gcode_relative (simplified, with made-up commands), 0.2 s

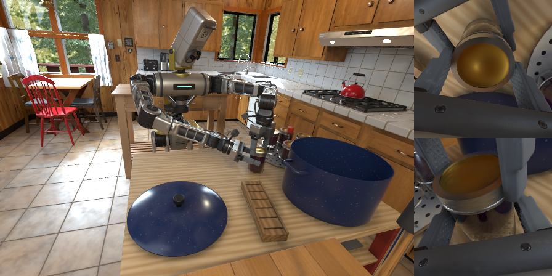R 535 217 57, 55 80 -26, 82 -57 0, 66. L 534 217 99, 0 0 -100, -33 95 0, 69. Base. Camera 1166 -273 482, -85 34 -41, 35 94 5

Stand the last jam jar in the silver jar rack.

T1 G91 G1 X0.0 Y0.0 Z0.0 A0.0 B0.0 C0.0 S53.9
T2 G91 G1 X0.3 Y-0.1 Z-0.3 A0.0 B0.0 C-4.0 S57.7
